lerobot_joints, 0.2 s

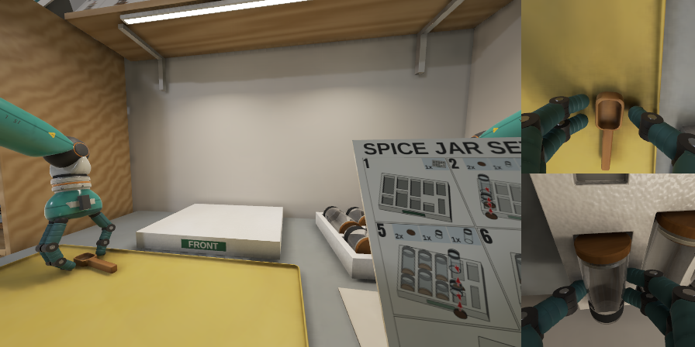R joints 102 82 -112 47 -41 43 73, 633 -624 63, 45 -1 -89, 18 98 8, 35, tips 0 -29 145, 12 24 146, -12 22 146. L joints 113 59 -116 56 -48 68 -20, 612 323 24, -10 -16 -98, 88 -47 -2, 40, tips 0 30 146, 12 -27 146, -12 -28 147. Torso joints 394. Base. Camera 187 -14 236, 99 -14 -8, -14 -99 0
{"right_j1.pos": 101.9, "right_j2.pos": 81.9, "right_j3.pos": -111.9, "right_j4.pos": 47.1, "right_j5.pos": -40.8, "right_j6.pos": 42.7, "right_j7.pos": 72.6, "right_grip.pos": 28, "right_thumb_x.pos": 0.0, "right_thumb_y.pos": -29.1, "right_thumb_z.pos": 144.9, "right_index_x.pos": 11.5, "right_index_y.pos": 24.1, "right_index_z.pos": 146.4, "right_middle_x.pos": -11.5, "right_middle_y.pos": 21.6, "right_middle_z.pos": 146.3, "left_j1.pos": 113.0, "left_j2.pos": 58.7, "left_j3.pos": -115.8, "left_j4.pos": 56.2, "left_j5.pos": -47.8, "left_j6.pos": 67.6, "left_j7.pos": -20.2, "left_grip.pos": 32, "left_thumb_x.pos": 0.0, "left_thumb_y.pos": 29.6, "left_thumb_z.pos": 145.7, "left_index_x.pos": 11.5, "left_index_y.pos": -27.3, "left_index_z.pos": 146.3, "left_middle_x.pos": -11.5, "left_middle_y.pos": -28.3, "left_middle_z.pos": 147.0, "t1.pos": 394.4, "forward.pos": 0.0, "left.pos": 0.0, "turn_left.pos": 0.0}

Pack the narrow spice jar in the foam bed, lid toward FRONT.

{"right_j1.pos": 99.8, "right_j2.pos": 76.6, "right_j3.pos": -110.8, "right_j4.pos": 37.0, "right_j5.pos": -38.7, "right_j6.pos": 49.8, "right_j7.pos": 70.1, "right_grip.pos": 16, "right_thumb_x.pos": 0.0, "right_thumb_y.pos": 8.1, "right_thumb_z.pos": 126.8, "right_index_x.pos": 11.5, "right_index_y.pos": -8.9, "right_index_z.pos": 132.6, "right_middle_x.pos": -11.5, "right_middle_y.pos": -9.2, "right_middle_z.pos": 132.7, "left_j1.pos": 112.7, "left_j2.pos": 58.7, "left_j3.pos": -115.6, "left_j4.pos": 56.0, "left_j5.pos": -47.4, "left_j6.pos": 67.5, "left_j7.pos": -20.1, "left_grip.pos": 33, "left_thumb_x.pos": 0.0, "left_thumb_y.pos": 30.1, "left_thumb_z.pos": 145.8, "left_index_x.pos": 11.5, "left_index_y.pos": -28.5, "left_index_z.pos": 147.1, "left_middle_x.pos": -11.5, "left_middle_y.pos": -28.7, "left_middle_z.pos": 147.1, "t1.pos": 394.1, "forward.pos": 0.0, "left.pos": -0.1, "turn_left.pos": 0.0}
